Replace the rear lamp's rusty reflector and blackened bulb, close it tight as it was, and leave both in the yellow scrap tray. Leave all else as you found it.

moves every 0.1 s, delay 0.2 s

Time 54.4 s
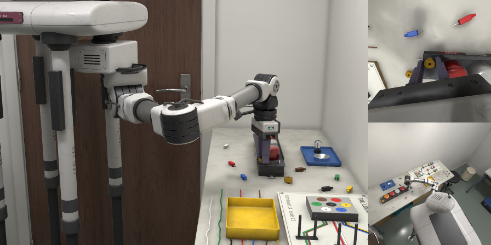C514 R564624620501600500493500600030e502579557

R500500499500563499500
R500500500500563499500e498497499
R500500500500563499500
R500500500500563500500
R500500500500563500500
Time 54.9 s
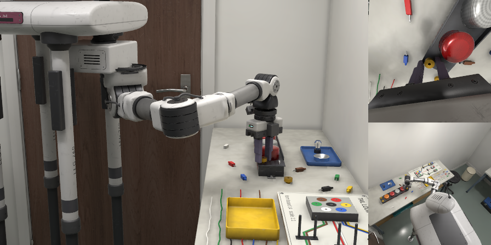C514 R563624620500600500580500560030e502576557

R500500500499563499500
R500500500499563499500e500495500
R500500500500563499500
R500501500500563499500
R500501500500563499500
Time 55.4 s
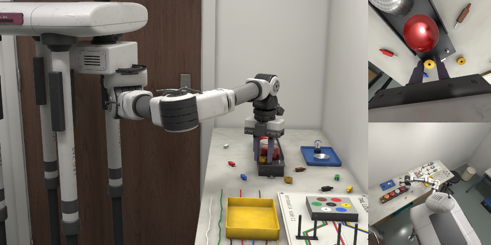C514 R563624620500600499583500445030e501572557

R500499500500563500500
R500500500500563500500
R500500500499563500500
R500500500499563499500
R500500500500563499500
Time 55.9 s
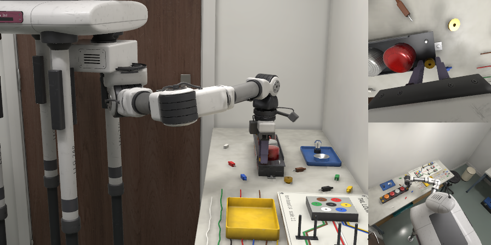C514 R563624620500600500487500401030e501568557

R500500499500563499500
R500500499500563499500
R500499500500563499500
R500500500500559500470e499491502
R500500500500539500500
